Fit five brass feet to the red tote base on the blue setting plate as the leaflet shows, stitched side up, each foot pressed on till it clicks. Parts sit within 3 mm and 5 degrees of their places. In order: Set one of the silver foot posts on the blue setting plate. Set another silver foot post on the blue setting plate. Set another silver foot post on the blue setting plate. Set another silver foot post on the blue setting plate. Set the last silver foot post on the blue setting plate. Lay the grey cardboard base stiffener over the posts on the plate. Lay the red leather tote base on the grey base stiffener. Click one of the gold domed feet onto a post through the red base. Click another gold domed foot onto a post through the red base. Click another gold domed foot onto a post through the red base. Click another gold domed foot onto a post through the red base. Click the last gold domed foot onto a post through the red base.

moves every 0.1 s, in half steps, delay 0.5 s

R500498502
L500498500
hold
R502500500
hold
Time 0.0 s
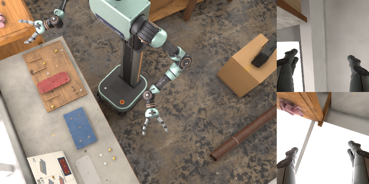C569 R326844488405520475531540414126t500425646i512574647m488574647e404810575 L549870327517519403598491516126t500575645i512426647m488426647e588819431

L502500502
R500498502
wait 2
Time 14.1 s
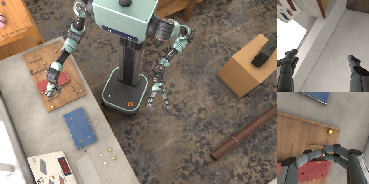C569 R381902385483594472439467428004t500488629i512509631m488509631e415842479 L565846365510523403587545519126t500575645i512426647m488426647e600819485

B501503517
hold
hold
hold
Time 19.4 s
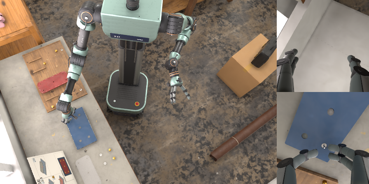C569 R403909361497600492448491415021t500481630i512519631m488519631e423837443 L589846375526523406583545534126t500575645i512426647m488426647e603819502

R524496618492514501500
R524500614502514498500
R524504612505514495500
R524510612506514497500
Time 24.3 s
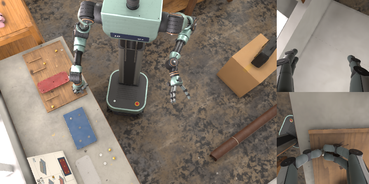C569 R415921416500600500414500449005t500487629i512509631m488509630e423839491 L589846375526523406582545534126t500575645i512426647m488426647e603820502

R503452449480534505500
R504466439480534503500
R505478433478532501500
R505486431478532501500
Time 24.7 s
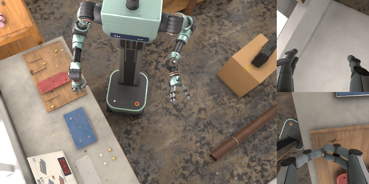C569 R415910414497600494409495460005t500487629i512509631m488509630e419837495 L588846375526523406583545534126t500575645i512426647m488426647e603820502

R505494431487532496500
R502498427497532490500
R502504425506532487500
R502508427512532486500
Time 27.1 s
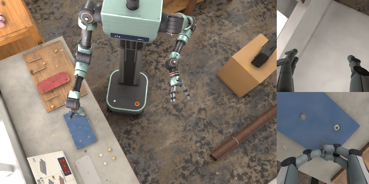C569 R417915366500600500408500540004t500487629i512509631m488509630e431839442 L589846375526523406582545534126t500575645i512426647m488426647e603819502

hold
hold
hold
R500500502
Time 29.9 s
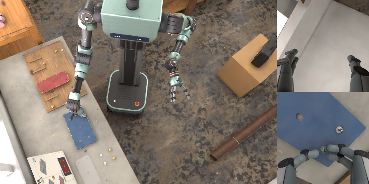C569 R417915365499600498408500540020t500481629i512519630m488519630e431840445 L589846374526523406582545534126t500575645i512426647m488426647e603819502

R484492605487498510500
R483498599495498507500
R483500593501498506500
R485500581505498503500
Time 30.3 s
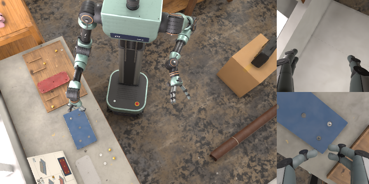C569 R415904377494598482407501538023t500479629i512520631m488519631e426843470 L589846375526523406583545534126t500575645i512426647m488426647e603819502

R490500560504498501500
R493500537504500501500
hold
hold
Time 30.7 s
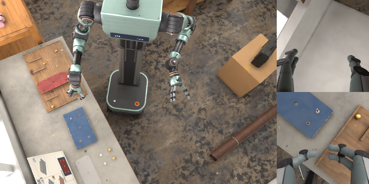C569 R411902400487596475407497536023t500479629i512520631m488519631e418837493 L589846375526523406583545534126t500575645i512426647m488426647e603820502

hold
hold
hold
R500498502 B498498493
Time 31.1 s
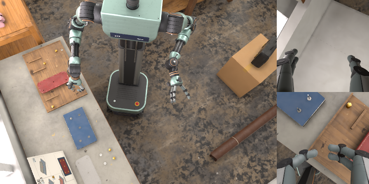C569 R409902409486596477407495536023t500479629i512520631m488519631e414833500 L588846375526523406583545534126t500575645i512426647m488426647e603820502

B495494479
B491490461
B488486446
B485484435
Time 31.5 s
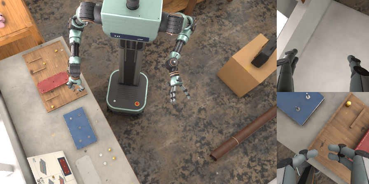C569 R409902408486596477407495536023t500479629i512520631m488519631e414833500 L589846375526523406582545534126t500575645i512426647m488426647e603820502

B483482430
B482482428
B483482429
B485484436
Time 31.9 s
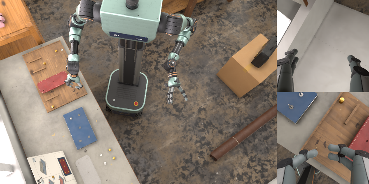C569 R400902422484596479411495545023t500479629i512520631m488519631e413833513 L575847370517523404585545526126t500575645i512426647m488426647e602819496

B488487448
B492491463
B496495479
hold
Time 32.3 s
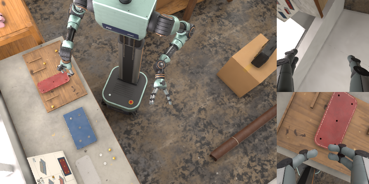C569 R383902453480596482421495562023t500479629i512520631m488519631e415833539 L545846368497523403589545508126t500575645i512426647m488426647e596820485

hold
hold
hold
hold
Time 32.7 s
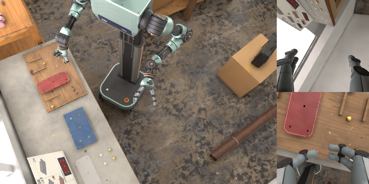C569 R377902471479596484429496570023t500479629i512520631m488519631e419833553 L528846369487523403589545498126t500575645i512426647m488426647e593820479

R499500506
R499500518502500500500
R499498535504498501500
R498498557506498503500
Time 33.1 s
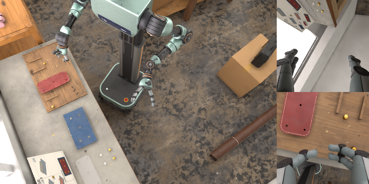C569 R378902471478596485429495570023t500479629i512520631m488519631e419833553 L528846368486523404589545498126t500575645i512426647m488426647e593820479

R496500575506498503500
R494504590509496505500
R495508592511496505500
R496514587510496503500
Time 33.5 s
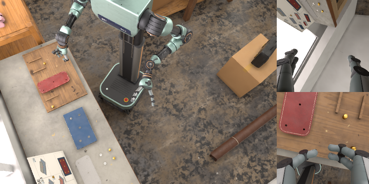C569 R377902474478597486429495570023t500479629i512520631m488519631e417830556 L528846368486523404589545498126t500575645i512426647m488426647e593819479

R496518575508498503500
R498520557508498501500
R499518536
R500510516
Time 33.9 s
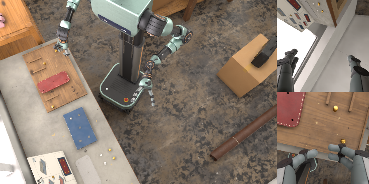C569 R376903492475597491427488568023t500479629i512520631m488519631e409817568 L528846368486523404589545498126t500575645i512426647m488426647e593819479

R501502504502500502500
hold
R500498500500500500500
hold
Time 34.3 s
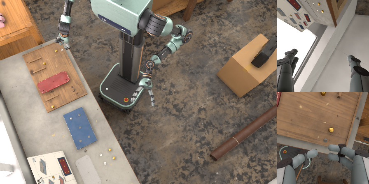C569 R376906504475597496427484566023t500479629i512520631m488519631e405809573 L528846368486523404589545498126t500575645i512426647m488426647e593820479

R500500500
R500502498t500504500i500496500m500497500
R491512493501504492500t500502499i500499499m500499499
R481526491501508482500t500503500i500497500m500497500
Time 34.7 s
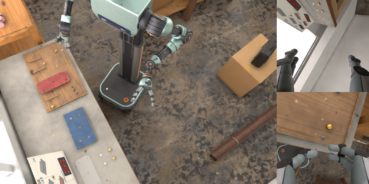C569 R376907505474597497427483566023t500479629i512520631m488519631e406809573 L528846368486523404589545498126t500575645i512426647m488426647e593820479

R472538486502510473500t500501500i500499500m500499500
R470544484504512469500t500502499i500498499m500498499
R476544485502510473500t500499500i500499500m500499500
R484542490501508480500t500501499i500498499m500498499
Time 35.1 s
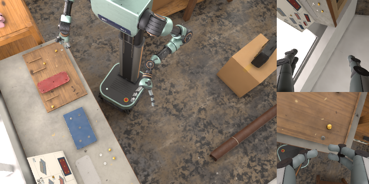C569 R375908505475597497427483566020t500481629i512518630m488518631e406810572 L528846368486523404589545498126t500575645i512426647m488426647e593820479

R495532497t500500501i500500501m500500501
R502522498t500502500i500499500m500499500
R502510500500500500500t500499501i500501501m500501501
Rt500500501i500500501
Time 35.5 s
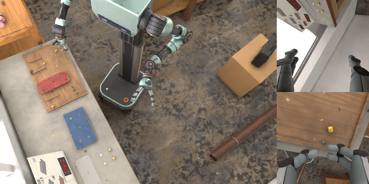C569 R370917502495600500430497572016t500483629i512516630m488516630e403818563 L528846368486523404589545498126t500575645i512426647m488426647e593819479

Ri500500501m500500501
hold
Rt500503501i500497501m500497501
Rt500504500i500496500m500495500
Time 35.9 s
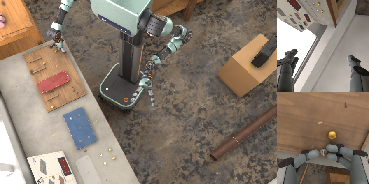C569 R369922501500600500431500573015t500484629i512516630m488516630e404823559 L528846368486523404589545498126t500575645i512426647m488426647e593819479

R502502502t500504500i500495500
Rt500504500i500495500m500495500
Ri500496500m500495500
Rt500498500i500496500m500501500
Ri500495500
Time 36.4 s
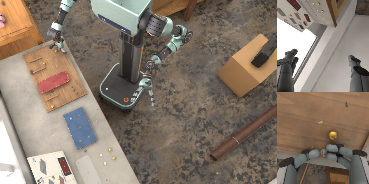C569 R369922501500600500432500573013t500485629i512515630m488514631e404823559 L528846368486523404589545498126t500575645i512426647m488426647e593820479

Ri500495500m500502500
Ri500495500
Rt500502500i500501500m500499500
Rt500504499i500500499m500497499
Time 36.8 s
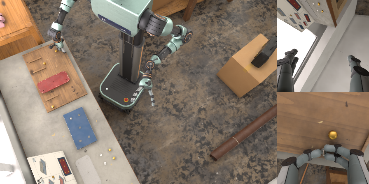C569 R369922501500600500432500573005t500488629i512510631m488510631e404823559 L528846368486523404589545498126t500575645i512426647m488426647e593820479

hold
hold
hold
hold
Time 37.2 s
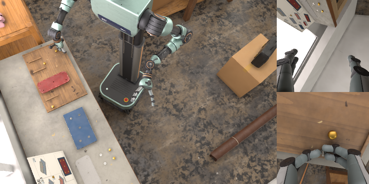C569 R369922501500600500432500573005t500486629i512505630m488511630e404823559 L528846368486523404589545498126t500575645i512426647m488426647e593820479

hold
hold
hold
R500488500
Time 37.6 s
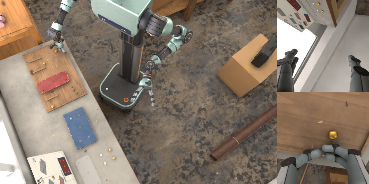C569 R369922501500600500432500573004t500488629i512506629m488511630e404823559 L528846368486523404589545498126t500575645i512426647m488426647e593820479

R500476500500500502500
R500464502499500508500m500496499
R502458502498498514500i500500501
R508448503497496521500
R516442502496496527500
R535442503496496527500t500503499i500499500m500497499
R547444502495496523500
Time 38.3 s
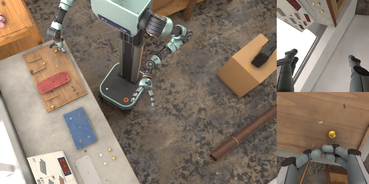C569 R369918501498600500432499573004t500488629i512506629m488511630e402819562 L528846368486523404589545498126t500575645i512426647m488426647e593820479

R547462504496496515500
R537482503499496506500i500499499m500496498
R523496503500498502500t500503498
Rt500504498i500498499
